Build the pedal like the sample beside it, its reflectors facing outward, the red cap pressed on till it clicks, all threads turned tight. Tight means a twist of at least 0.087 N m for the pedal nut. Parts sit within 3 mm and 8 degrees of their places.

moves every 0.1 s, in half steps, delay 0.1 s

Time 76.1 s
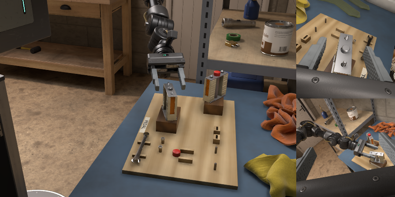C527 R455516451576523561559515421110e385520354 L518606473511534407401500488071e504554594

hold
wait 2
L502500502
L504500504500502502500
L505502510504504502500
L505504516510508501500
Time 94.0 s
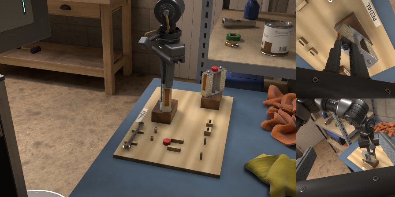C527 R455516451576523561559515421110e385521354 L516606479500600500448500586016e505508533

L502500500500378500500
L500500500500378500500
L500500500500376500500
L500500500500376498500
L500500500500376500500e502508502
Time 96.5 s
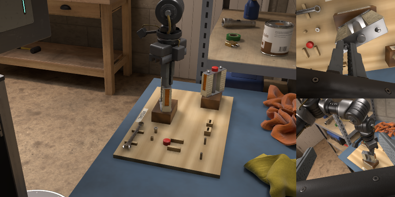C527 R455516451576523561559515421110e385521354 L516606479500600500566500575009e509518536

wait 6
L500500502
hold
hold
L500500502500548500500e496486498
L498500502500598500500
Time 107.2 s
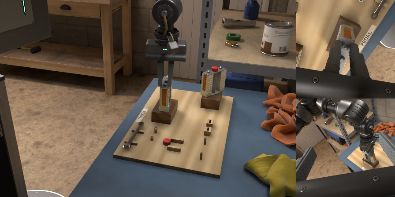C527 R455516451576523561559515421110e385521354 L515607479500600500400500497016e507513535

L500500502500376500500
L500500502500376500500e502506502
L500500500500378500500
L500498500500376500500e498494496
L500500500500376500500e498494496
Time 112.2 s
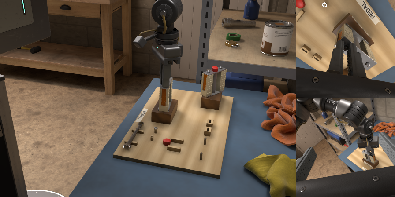C527 R455516451576523561559515421110e385521354 L514607479499600500471500596013e505507533

L500500500
L498500500500492500500
L498500500500452500500
L500500500500406500500
L500500500500380500500
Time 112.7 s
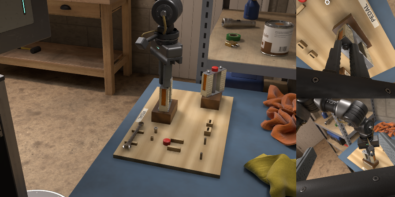C527 R455516451576523561559515421110e385521354 L514607479500600499451500587016e505507534

L500500500500378500500
L500500500500376500500
L500500500500376500500
L500500500500376500500
L500500502500376500500e506518504
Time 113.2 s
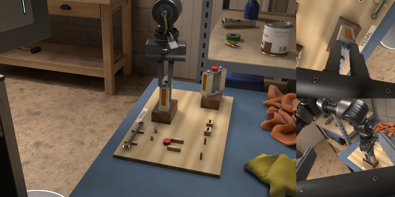C527 R455516451576523561559515421110e385521354 L515607479500600499400500498016e508514536

L500500502500376500500
L500500500500376500500e500500498
L498500500500376500500
L498500500502376500500e496488494
L498500500500376500500
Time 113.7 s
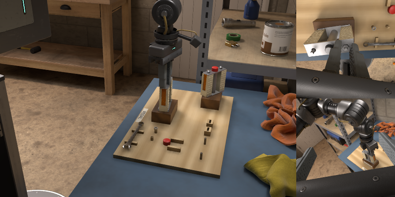C527 R455516451576523561559515421110e385521354 L514607479500600500456500410016e509517537

L500498500500378500500e500500498
L500500500500378500500e500500500
L502500500500376500500e500500498
L500500500500376500500e498494498
L500500500500376500500
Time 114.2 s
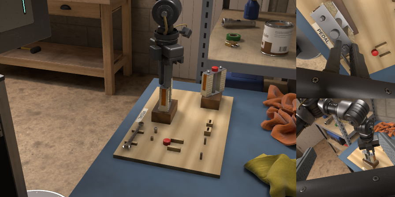C527 R455516451576523561559515421110e385521354 L515607479500600500559500419016e508516536

L498498500500376500500e500500500
L500500500500376500500e500500500
L500500500500376500500
L500500500500378500500e500498502
L500500500500378500500e500498504
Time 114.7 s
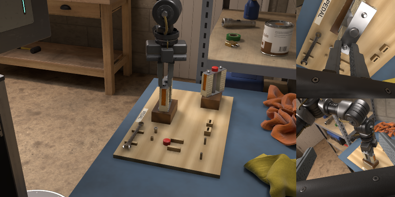C527 R455516451576523561559515421110e385521354 L515607479500600500599500516016e509517536

L498500500500384500484
L498500502500422500500
hold
hold
L500500500500500500500
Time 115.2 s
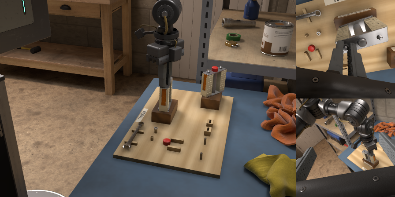C527 R455516451576523561559515421110e385521354 L514607479500600500568500573009e509518537

hold
hold
hold
L500500500500550500500e496486498
L500500500500600500500
L500500500500624500500e492474495
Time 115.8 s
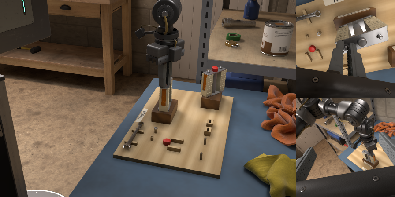C527 R455516451576523561559515421110e385521354 L514607479500600500576500565009e509518537

L500500500500626500500
L500500500500626500500
L500500500500626500500e491478491
L500502500500626500500
L500502500500626500500e489474489
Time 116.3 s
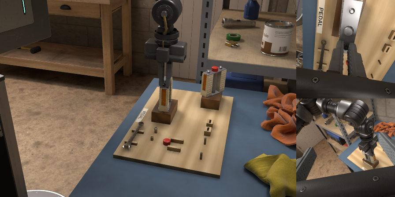C527 R455516451576523561559515421110e385521354 L514607479500600500592500461009e507512535

L500504500500626500500e493488492
L500506500500626500500
L500506500500624500500e502508500
L500508500500622500500
L500510500500610500500
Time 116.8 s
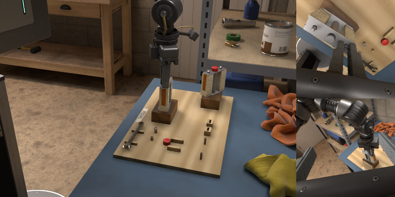C527 R455516451576523561559514421110e385521354 L514607479500600500506500400009e505508533

L500510500500592500500e504510502
L500510500500574500500e508518505
L500510502500558500500e504508502
L500510502500550500500
L500510502500548500500
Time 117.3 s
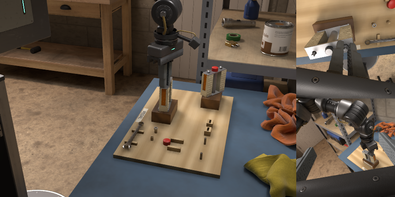C527 R455516451576523561559514421110e385521354 L514607479500600500435500424009e506509534

L500510502500548500500e504512502
L500510502500548500500e506516504
L502510502500548500500
L502510502500550500500
L500510502500550500500
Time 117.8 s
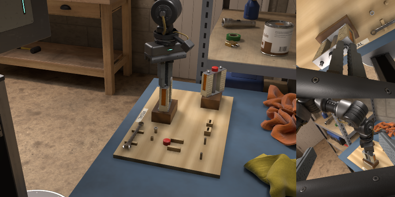C527 R455516451576523561559514421110e385521354 L514607479500600500409500459009e506509534

L500510502502548500500e502506498
L500510502502548500500e504512500
L502510502500548500500e504512500
L502510502500548500500
L500510502500548500500
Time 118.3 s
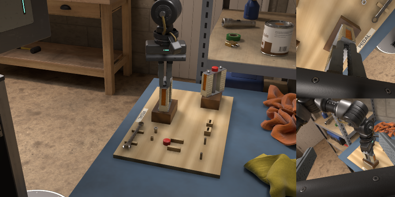C527 R455516451576523561559514421110e385521354 L514607479500600500400500501009e506509534

L500510502500548500500
L502510502500550500500e506516502
L502510502500550500500
L502510502500548500500
L502510502500548500500
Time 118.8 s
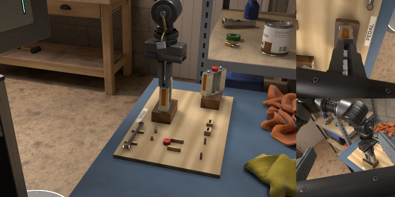C527 R455516451576523561559514421110e385521354 L514607479500600499410500544009e506509534

L502510502500548500500
L502510502502536500500
L502502500500490500500
hold
hold
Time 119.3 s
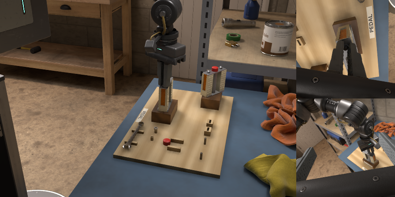C527 R455516451576523561559514421110e385521354 L514607479500600500425500566009e505508534

hold
hold
hold
L502502500500500500510
L502502500500500500508
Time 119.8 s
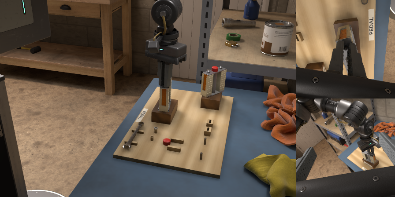C527 R455516451576523561559515421110e385521354 L514607479500600499421500561009e505508534

hold
L500500500
hold
hold
L500490498500498500500
L498480496500496500500
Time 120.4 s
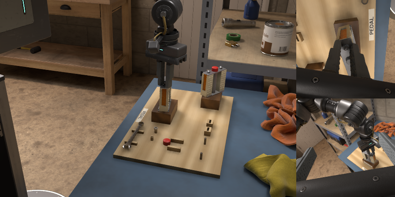C527 R455516451576523561559515421110e385521354 L514607479500600499421500561017e505509534

L495472488500492500500
L492474478500488500500
L488484467500482500500
L485502457500476500503
L483530451500472500500
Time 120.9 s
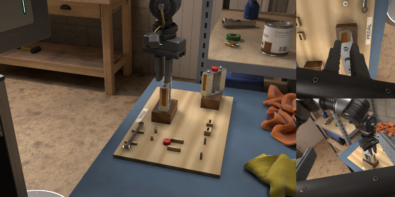C527 R455516451576523561559514421110e385521354 L513602474500600499415500553017e504506531

L482554449500470500500
L485578455500472500500
L487590463500476500500
L490586473500484500500
L495572482500490500500
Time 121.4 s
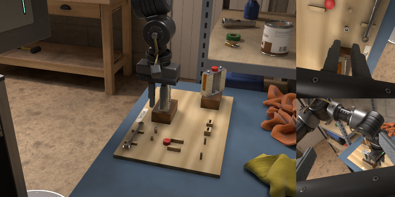C527 R455516451576523561559515420110e385520354 L509621462500600500405500530020e503522516

L497548492
L498524498
L500508500
hold
hold
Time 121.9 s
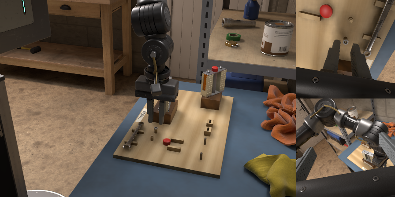C527 R455516451576523561559515421110e385521354 L508628461500600500404500528020e503527514

hold
hold
hold
L500498500
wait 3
L498504500
L498510500
L498520502500500498500
L500526502
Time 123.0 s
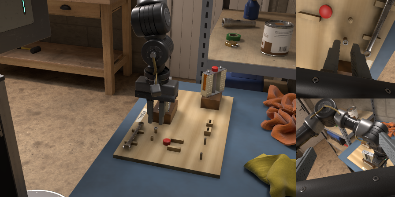C527 R455516451576523561559515421110e385521354 L508628461500600500404500528020e503528514

L500524500
L500516500
hold
hold
L500500502500500500480
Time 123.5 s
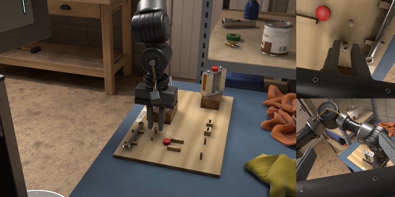C527 R455516451576523561559515421110e385521354 L508633461501600500404501528020e504531513

hold
hold
L500500500
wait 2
L500492500
L500478500500498500500
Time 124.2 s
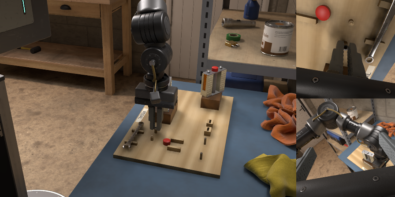C527 R455516451576523561559515421110e385521354 L508633461500600500404500528009e504531514

L500448504500486500500e499460510
L501420508500470500500
L503396516500438500500
L506388526500408502500
L508398532500390502500
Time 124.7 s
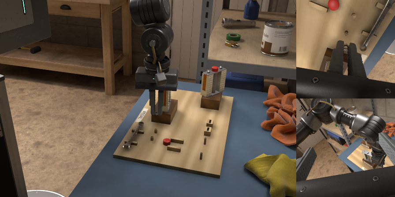C527 R455516451576523561559515421110e385521354 L508618462501600500400501506009e504521518

L508418532500386500500e501454538
L508452530502384500500e500466530
L508476530502384500500e502478528
L508494530500384502500e506492528
L508500530500386500500e506496528
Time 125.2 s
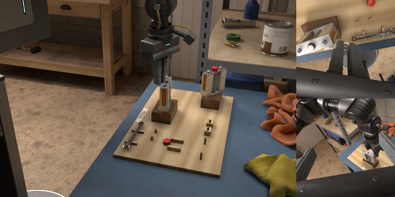C527 R455516451576523561559515421110e385521354 L511600470501600500441501419009e505511528

L508500532500384500500e506496528
L508500532500384500500e508502530
L508500532500384500500e506498530
L508500530500384500500e504496526
L508500530500384500500e506502530
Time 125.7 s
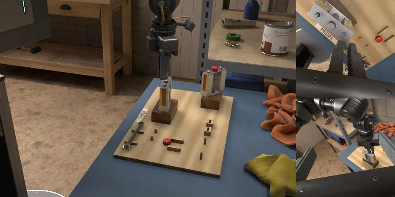C527 R455516451576523561559515421110e385521354 L513600478500600500538500408009e507511536

L508500530500384500500e504498528
L508500532500384502500e504498530
L508498530500386500500e506504532
L506500530500384500500e506506530
L506502530500384500500e502498528
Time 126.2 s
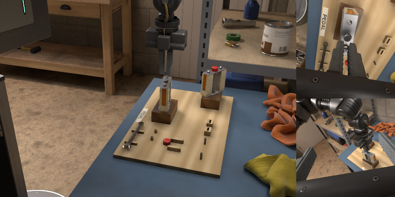C527 R455516451576523561559515421110e385521354 L515600486500600500599500485009e508511543

L508500530500386500500e502500530
L508500528500394500500e504508530
L506502522500418502500
L503506514500450502500
L502514506500476500500
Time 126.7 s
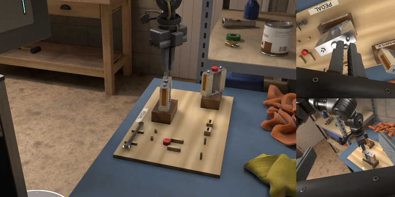C527 R455516451576523561559515421110e385521354 L517600493500600500572500570009e509512550

L500518502
L498514500
L498506500500500500500
hold
hold
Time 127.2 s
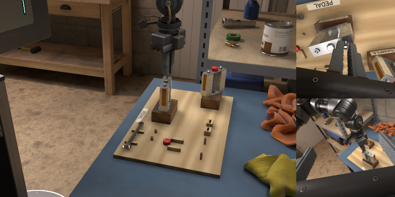C527 R455516451576523561559515421110e385521354 L517604494500600500564500577009e510515551

L500500500
L500502500
L498506500
L498508500
L500508500
L502508500
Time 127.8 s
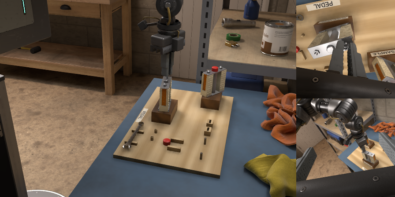C527 R455516451576523561559515421110e385521354 L517605494500600500564500577009e510515551

L500508500
L500508500
L500506500
hold
hold
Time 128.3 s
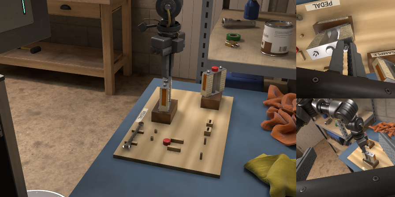C527 R455516451576523561559514421110e385521354 L517606494500600500564500577009e510516551

hold
L500506500500508500500
L500506500500548500500
L500506500500592502500e498490494
L500506500500618502500
L500506500500624500500e493480490
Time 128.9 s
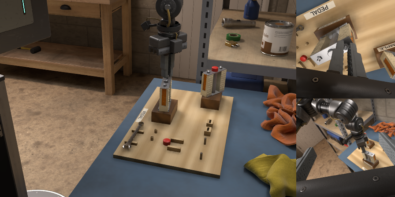C527 R455516451576523561559514421110e385521354 L517606494500600500585500553009e510515551

L500504500500626500500
L500504500500624500500
L500504500500626500500e493482490
L500504500500626500500
L500504500500624500500e498494494
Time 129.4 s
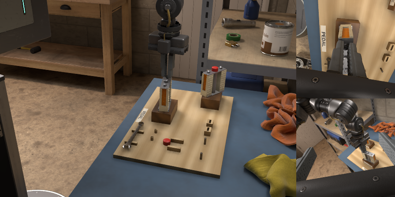C527 R455516451576523561559515421110e385521354 L517606494500600500586500449009e508510549

L500504500500624500500
L500504500500626500500
L500504500500626500500e502506500
L500504500500626500500
L500504500500626500500
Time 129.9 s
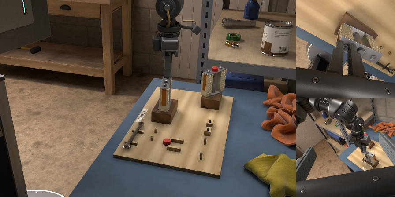C527 R455516451576523561559514421110e385521354 L517606494500600500494500400009e507508548

L500504500500626500500e502504502
L500504500500626500500
L500504500500624500500e502504502
L500504502500626500500e502504502
L500502502500626500500
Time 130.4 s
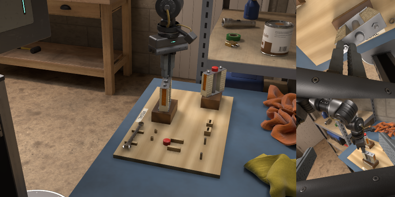C527 R455516451576523561559514421110e385521354 L517606493500600500409500459009e508509548

L500502500500626500500e502506504
L500502500500626500500
L500500500500626500500
L500500500500624500500e500500502
L500500500500616500500
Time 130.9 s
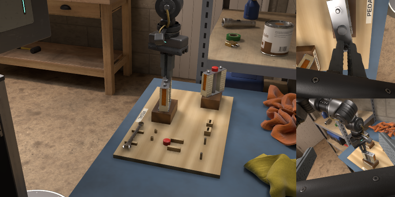C527 R455516451576523561559515421110e385521354 L517606493500600500423500563009e508508548

L500500500500574500500
L500498500500530500510
L500498500500506500507
hold
L500500502
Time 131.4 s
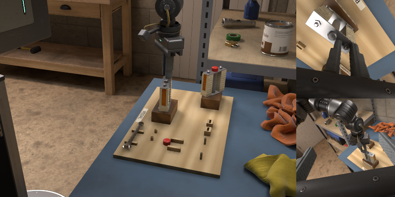C527 R455516451576523561559515421110e385521354 L517606493500600500468500595019e507508548

L500500502500492500500
L500500500500452500500
L500500500500406500500
L500500500500382500500
L500502502500376500500
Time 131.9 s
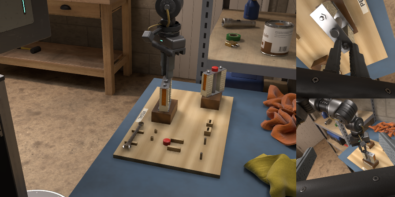C527 R455516451576523561559515421110e385521354 L517606493500600500439500580016e508510549

L500500500500376500500
L500500500500376500500
L500500500500376498500e504514504
L500500500500376498500
L498500500500378500500e500498498
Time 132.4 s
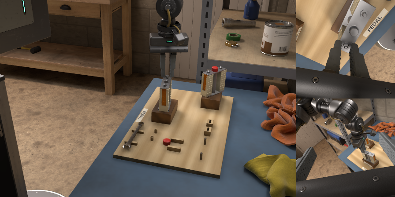C527 R455516451576523561559515421110e385521354 L517606494500600500402500483016e510515550

L500500500500376500500e498492496
L500500500500376500500
L500500500500376500500e500500500
L500500500500376500500e500498500
L500498500500376500500
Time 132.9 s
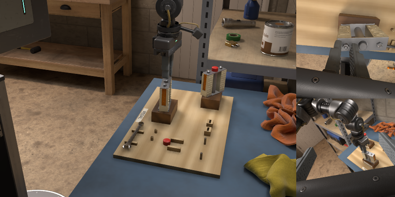C527 R455516451576523561559515421110e385521354 L517606494500600501470500405016e510515550

L498500500500376500500e500500500
L498500500500378500500e498494498
L498500500500378500500
L500500500500376500500e500500502
L500500500500376500500e498494500
